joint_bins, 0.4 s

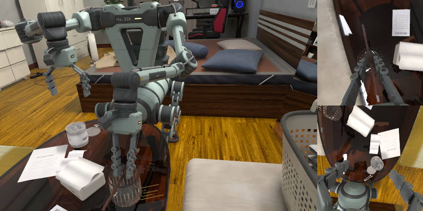R joints 87 24 -79 82 -94 100 -122, 600 -64 693, 0 0 -100, 0 -100 0, 116. L joints 60 16 -42 55 37 -81 19, 782 185 558, 34 -2 -94, -5 -100 0, 24. Torso joints 140. Camera 1213 411 975, -87 -23 -43, -23 97 -6

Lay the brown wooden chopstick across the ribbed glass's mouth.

128 128 128 128 128 128 128 255 131 129 129 132 129 121 129 53 128
